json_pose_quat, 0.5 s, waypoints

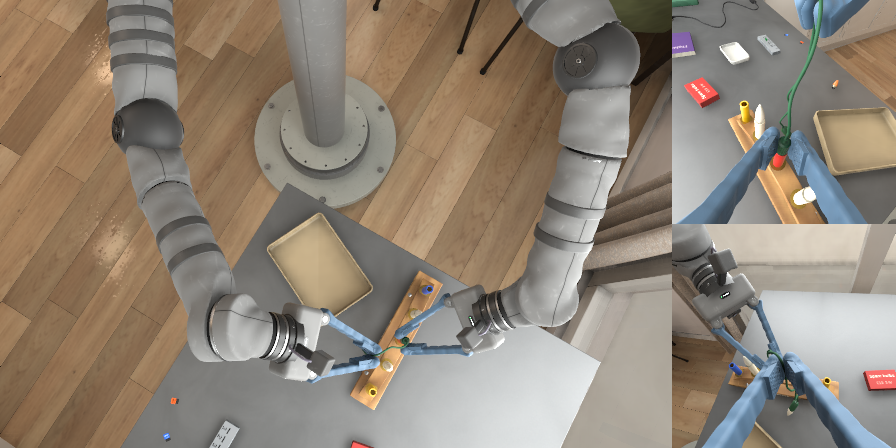R 745 71 1029, 21 76 -62, 96 -26 0, 1. L 730 144 924, 23 -75 -61, -96 -29 0, 12. Camera 695 30 1826, -20 0 -98, 5 100 -1
{"right": {"position": [0.745, 0.071, 1.029], "rotation": [0.266, -0.714, -0.546, -0.349], "gripper": 0.001}, "left": {"position": [0.730, 0.144, 0.924], "rotation": [0.261, 0.723, -0.533, 0.353], "gripper": 0.012}}

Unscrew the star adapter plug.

{"right": {"gripper": 0.000}, "left": {"position": [0.729, 0.143, 0.924], "rotation": [0.157, 0.839, -0.320, 0.411], "gripper": 0.000}}
